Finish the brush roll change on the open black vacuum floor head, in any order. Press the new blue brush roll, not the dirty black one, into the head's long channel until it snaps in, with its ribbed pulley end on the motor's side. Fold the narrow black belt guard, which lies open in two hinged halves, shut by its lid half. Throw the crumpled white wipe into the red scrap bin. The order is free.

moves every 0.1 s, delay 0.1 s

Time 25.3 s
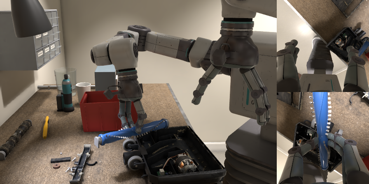C517 R499586432514597479435525571019t500481644i512517646m488519647e498531539 L547548380500600500425500567126t500575645i512426647m488426647e630518345

R526498503500481500500
R528498504500481501500
R528498504500481501500
R527498504500480501500
R526499503500481500500
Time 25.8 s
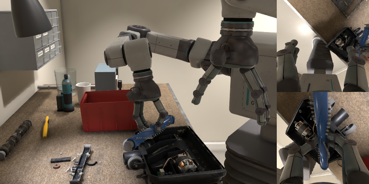C517 R513587435519597485414524545019t500481644i512517646m488519647e497529537 L547548380500600500425500567126t500575645i512426647m488426647e630517345

R528499503500481500500
R528499503500481501500
R528499504500480501500
R527499504500481501500
R527499504500481501500
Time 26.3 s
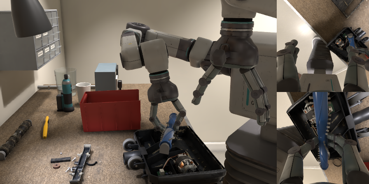C517 R526587437522597492403523512019t500481644i512517646m488519647e496526533 L547548380500600500425500567126t500575645i512426647m488426647e630517345

R528499504500481501500e496495485
R529500504501481501500
R531506504500485500500
R531511504500491500500
R523515503500496500500
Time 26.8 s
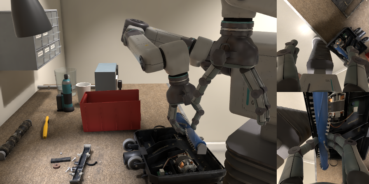C517 R541590439522598499404522482019t500481644i512517646m488519647e495523526 L547548380500600500425500567126t500575645i512426647m488426647e630517345

R513516502
R505510501t500527487m500474488
hold
hold
hold
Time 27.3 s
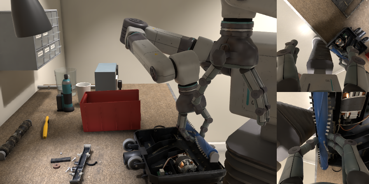C517 R545595440522598500404522480019t500481644i512517646m488519647e494523524 L547548380500600500425500567126t500575645i512426647m488426647e630517345

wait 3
R501499500
hold
R501499500
hold
hold
R501502500501499503500
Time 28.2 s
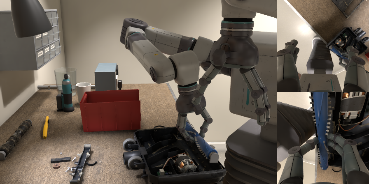C517 R545596440522598500404522480019t500481644i512517646m488519647e494523524 L547548380500600500425500567126t500575645i512426647m488426647e630517345

R501505500502498505500
R502507500502498504500
R502506500502499502500
R501503501501500501500
R501500501
